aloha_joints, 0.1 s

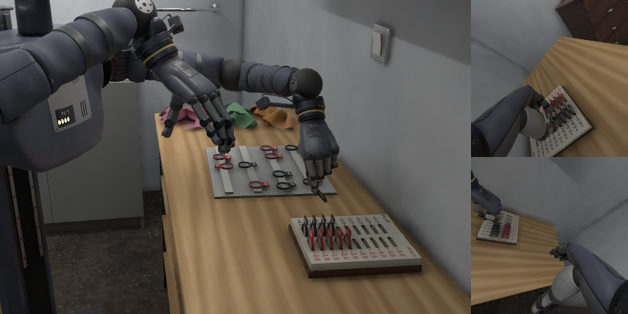R joints 107 40 -77 116 -104 97 -107, 495 -119 313, 0 0 -100, 100 0 0, 96, tips 15 -12 123, 21 106 124, 4 106 125, -13 107 122, -28 104 102. L joints 76 39 -70 82 88 -62 -28, 639 149 137, 13 4 -99, -45 89 -2, 8, tips 16 -31 124, 16 -64 125, 7 -45 64, -10 -42 57, -22 -41 52. Torso joints 638. Base. Camera 873 -847 627, -36 85 -39, 92 40 3
[1.333, 0.689, -1.216, 1.425, 1.539, -1.084, -0.496, 0.08, 0.016, -0.031, 0.124, 0.016, -0.064, 0.125, 0.007, -0.045, 0.064, -0.010, -0.042, 0.057, -0.022, -0.041, 0.052, 1.861, 0.703, -1.335, 2.023, -1.815, 1.687, -1.869, 1.00, 0.015, -0.012, 0.123, 0.021, 0.106, 0.124, 0.004, 0.106, 0.125, -0.013, 0.107, 0.122, -0.028, 0.104, 0.102, 0.638, 0.000, 0.000, 0.000]

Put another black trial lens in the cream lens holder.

[1.350, 0.536, -1.184, 1.088, 1.632, -1.145, -0.622, 0.00, 0.017, -0.038, 0.122, 0.016, -0.058, 0.124, 0.007, -0.045, 0.065, -0.010, -0.042, 0.058, -0.022, -0.042, 0.052, 1.860, 0.704, -1.335, 2.022, -1.814, 1.687, -1.869, 1.00, 0.015, -0.012, 0.123, 0.021, 0.106, 0.124, 0.004, 0.106, 0.125, -0.013, 0.107, 0.122, -0.028, 0.104, 0.102, 0.638, 0.000, 0.000, 0.000]
